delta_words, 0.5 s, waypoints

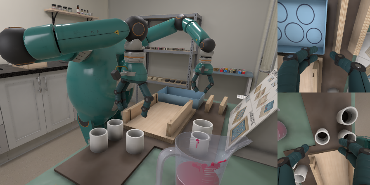R -12 204 510, 0 100 1, -78 -1 62, 71, tips 0 -45 145, 12 43 146, -12 43 146. L 349 244 912, 0 100 2, 87 1 -50, 28, tips 0 23 145, 12 -22 147, -12 -22 146. Base. Camera 1214, 1 28 96, 100 -3 0

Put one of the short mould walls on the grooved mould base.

R right 0 open 1t500500500i500500500m500500500 L right 71 down 1 away 22 tipnear 1 open 1t500499500i500500500m500500500
